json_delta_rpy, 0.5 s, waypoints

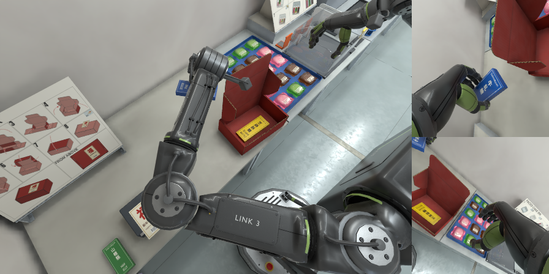R 418 -230 1133, 0 0 -100, 98 17 0, 60, tips 15 9 124, 21 84 125, 4 85 125, -12 85 122, -28 87 109. L 573 164 1075, 24 25 -94, -68 73 2, 51, tips 15 -13 124, 21 -79 125, 4 -79 125, -12 -73 122, -27 -88 109. Base. Camera 181 429 1597, 39 -29 -87, -60 -80 0

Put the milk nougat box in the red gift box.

{"right": {"position": {"x": -0.7, "y": 0.7, "z": 0.2}, "rotation": {"roll": -0.1, "pitch": 0.0, "yaw": 0.0}, "thumb": {"thumb_x": 0.1, "thumb_y": -0.2, "thumb_z": 0.0}, "index": {"index_x": 0.0, "index_y": 0.2, "index_z": 0.0}, "middle": {"middle_x": 0.0, "middle_y": -0.3, "middle_z": 0.2}, "little": {"little_x": 0.4, "little_y": -0.7, "little_z": 0.0}}, "left": {"position": {"x": -97.0, "y": -11.3, "z": -5.1}, "rotation": {"roll": 0.8, "pitch": 1.7, "yaw": 15.5}, "grip": 0.37, "thumb": {"thumb_x": 0.5, "thumb_y": -17.6, "thumb_z": -2.6}, "index": {"index_x": 0.2, "index_y": 10.2, "index_z": -0.8}, "middle": {"middle_x": -0.5, "middle_y": 6.1, "middle_z": -0.7}, "ring": {"ring_x": 0.0, "ring_y": 0.1, "ring_z": 0.0}, "little": {"little_x": -0.1, "little_y": -1.1, "little_z": 0.0}}, "base": {"forward": 0.1, "left": 0.0, "turn_left": 0.0}}
